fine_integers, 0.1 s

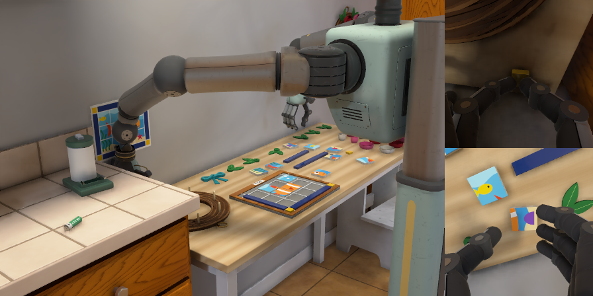R 655 -360 825, 1 1 -100, 15 99 1, 39, tips 0 -29 145, 23 27 146, 0 27 146, -23 27 146. L 641 453 748, 11 2 -99, -23 97 -1, 2, tips 0 10 145, 23 -89 140, 0 -10 147, -23 -80 144. Base. Camera -686 1192 1410, 72 -62 -32, -66 -75 -3
65494,-36041,82482,2379,31208,119,3858,0,-2899,14477,2303,2729,14646,0,2729,14646,-2303,2730,14646,64136,45337,74785,-3446,30062,76,210,0,968,14506,2303,-8865,14026,0,-1012,14671,-2303,-7951,14412,0,0,0

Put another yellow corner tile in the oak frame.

65451,-36055,82523,2382,31202,123,3869,0,-2952,14540,2303,2786,14627,0,2787,14627,-2303,2787,14626,63986,45078,76860,-3454,30047,67,0,0,-265,13907,2303,-8894,14042,0,924,13760,-2303,-7779,14539,-7,-6,4
